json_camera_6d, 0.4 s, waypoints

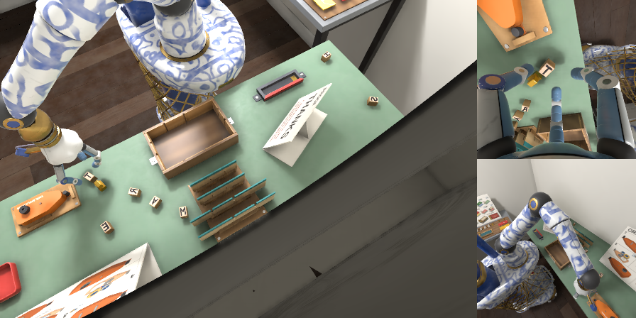R -410 17 757, 8 44 90, 33 -86 39, 51, tips 0 -49 147, 30 17 147, -15 9 146. Camera 736, -3 -40 -91
{"arm": {"position": [-0.410, 0.017, 0.757], "rotation": [-0.939, -0.265, 0.218, 0.332, -0.860, 0.388], "gripper": 0.051, "thumb": [0.000, -0.049, 0.147], "index": [0.030, 0.017, 0.147], "middle": [-0.015, 0.009, 0.146]}}

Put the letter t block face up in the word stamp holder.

{"arm": {"position": [-0.415, 0.028, 0.762], "rotation": [-0.942, -0.257, 0.214, 0.324, -0.862, 0.390], "gripper": 0.051, "thumb": [0.000, -0.048, 0.147], "index": [0.030, 0.017, 0.147], "middle": [-0.015, 0.009, 0.147]}}
